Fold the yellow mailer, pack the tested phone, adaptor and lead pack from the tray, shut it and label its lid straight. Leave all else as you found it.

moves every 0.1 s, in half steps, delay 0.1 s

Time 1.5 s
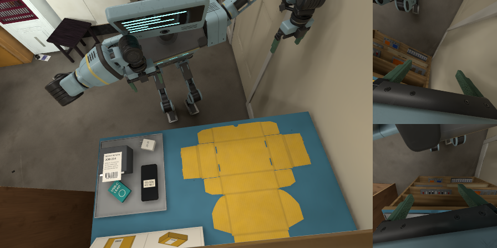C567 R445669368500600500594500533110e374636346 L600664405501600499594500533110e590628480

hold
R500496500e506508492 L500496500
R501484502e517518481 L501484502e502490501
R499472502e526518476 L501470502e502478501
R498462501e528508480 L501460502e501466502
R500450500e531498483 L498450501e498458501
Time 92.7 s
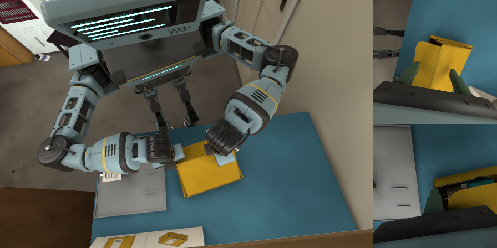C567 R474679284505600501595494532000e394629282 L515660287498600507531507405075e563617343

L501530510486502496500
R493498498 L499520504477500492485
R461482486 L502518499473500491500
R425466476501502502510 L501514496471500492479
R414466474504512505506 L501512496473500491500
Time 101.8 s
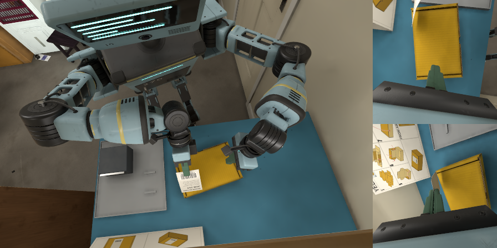C567 R488654268507579439491561578000e409595294 L526669279464592487497513599000e579627355

B500495510
B499487525
B498479541
B498474550
B499473552
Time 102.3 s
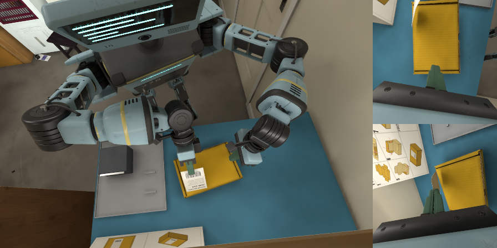C567 R493655270511579440486561578000e412595290 L530669283464592484490513599000e577628363

B499477545
B499484532
B499493514
hold
hold
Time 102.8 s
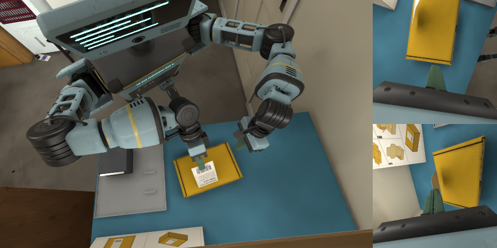C567 R501654273520579442475561575000e418595282 L536669292467592479476513596000e572627378

hold
hold
hold
hold
hold
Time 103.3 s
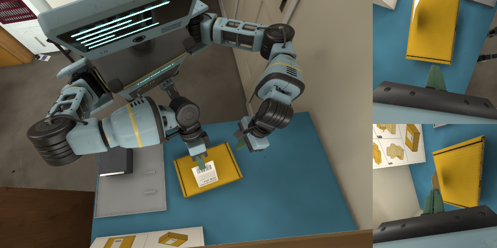C567 R501654273519579442475561575000e418595283 L536669292467592479477513596000e572627378

R500514500 L483500484507498509500
R498526499 L468500467511496518500
R495532497 L461500459514494521500
R496532499 L462500461514494521500
R494532516498500501500 L462500463514494521500
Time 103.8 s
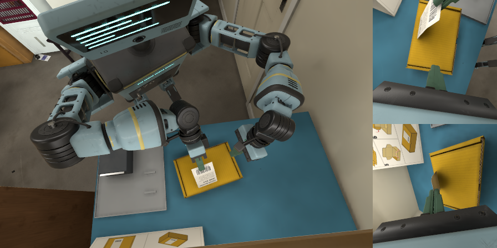C567 R501660273519579442475561575000e419597282 L529669285456589486472502596000e568629370

R490530530 L462498461514494521500
R490534532 L458500460514496521500
R489540528 L452502462512496520500
R492544523 L443510466511496516500
R496540516 L435514477510496512500e463508471
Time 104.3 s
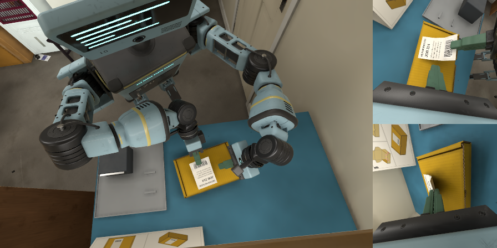C567 R498670280519579441475562574000e422600281 L518670275440580494469484594000e555634355

R498536509 L430520487
R497528505 L434520496501498502500
R499516502 L459514501
L488506501
hold
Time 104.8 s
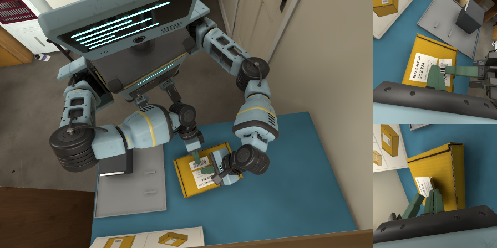C567 R497677282519579441475562574000e424603280 L503674272437577496469479593000e549636350

hold
hold
hold
L492516502
L487534506
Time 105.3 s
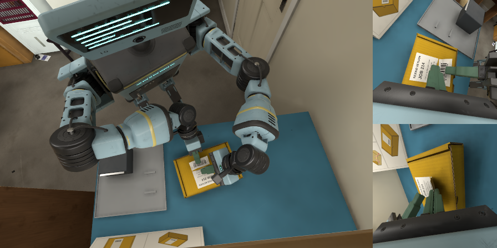C567 R497677282519579441475562575000e424603280 L503674272437577496469480593000e549636350

L491538505
R500500500500500500514 L496530501
L499518498
R500496500
R499490504 L500512500
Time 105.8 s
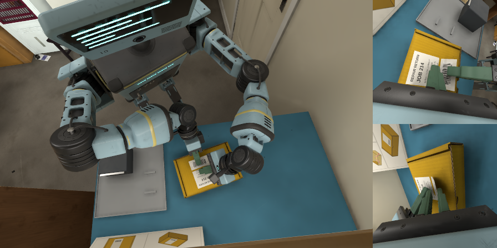C567 R497677282519579441475562574014e424604280 L501680273436577495469480593000e550640351

R498484507
R496474516
R488464522500500500511 L500510500
R460464520e466468503 L500494500496502493500
R432466511500500500514e439466496 L498478501490502488523
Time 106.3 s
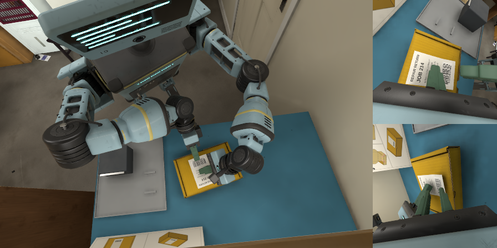C567 R495670286519579441475562574025e423600281 L501680273437577495469480593000e550640351

R421468508e427472493 L498476501489502484500
R419468508500500500512e424488488 L500490500493500481540
R419466508e421508479 L501498498495500483533
R419466506501500502511e421516479 L501500496495502483540
R421468506e420510487 L499500498495502481527
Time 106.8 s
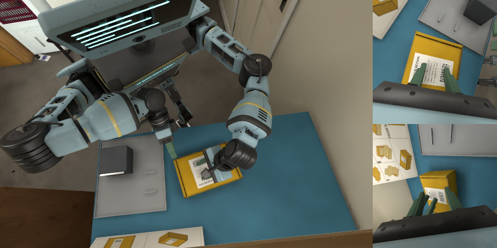C567 R473661289520578441475562574056e404595279 L501677273449586490468492594049e551634352

R426470509e426518490 L500502500495500483500
R454482507e456518490 L500512500496500487500
R485496500 L501524498499500490500
L502530499500500494500
R502502499 L500528500
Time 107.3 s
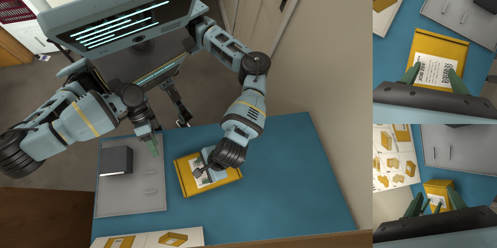C567 R461655290520579441475562574060e389599276 L501680272461591488468499595069e549631351

L501522502498500499500
L501522502496500499500
L501520502497502497500
L499520502497502497500
Le505502505
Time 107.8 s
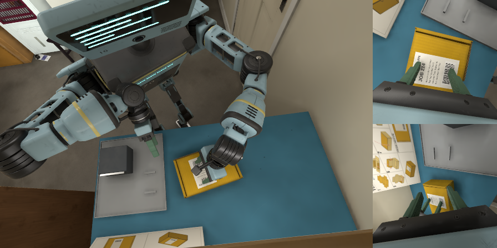C567 R461656290519579441475562574060e389599276 L501681272462591483468505595069e551632352

L500520500498500499500
hold
hold
L504480507
L509442518499502496500
L529426536494502493500e533450536
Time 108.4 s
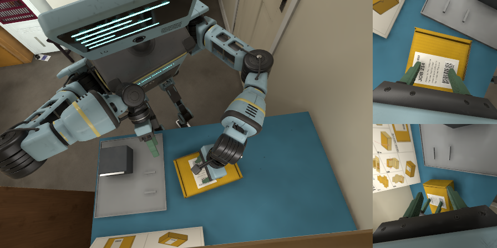C567 R461656290519579441475562575060e389599276 L501679273463591483468505595069e552630353

L550440552491504490500
L562452559489506491500
L565458563491508490500
L564460563491508490500
L558462558491506490500e543480573
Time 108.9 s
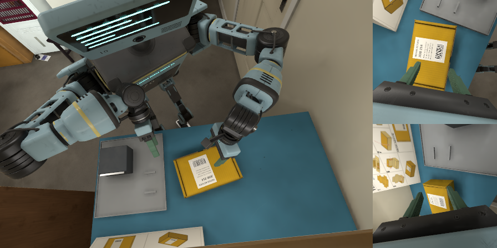C567 R461656290519579441475562574060e389599276 L514663287469592477473515595069e564621368

L535476536e523482545
L512492513e506492515
Le500500500
hold
hold
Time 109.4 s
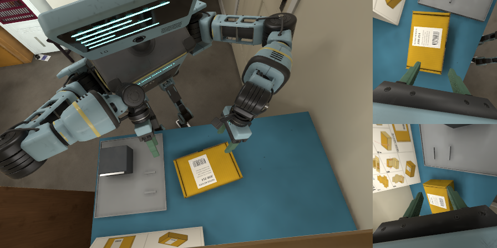C567 R461656290519579441475562574060e389599276 L522658295473593474477520595069e570618378

hold
hold
hold
hold
hold
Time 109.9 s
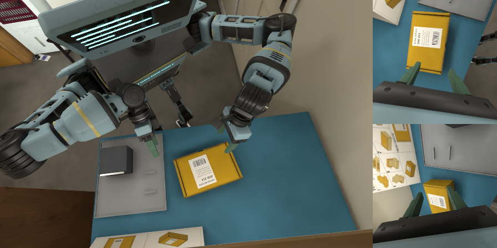C567 R461656290519579441475562574060e389599276 L522658295473593474477520595069e570618378

hold
hold
hold
hold
hold
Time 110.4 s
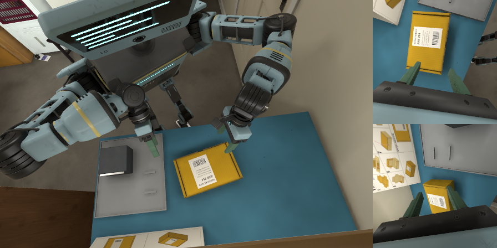C567 R461656290519579441475562574060e389599276 L522658295473593474477520595069e570618378

done
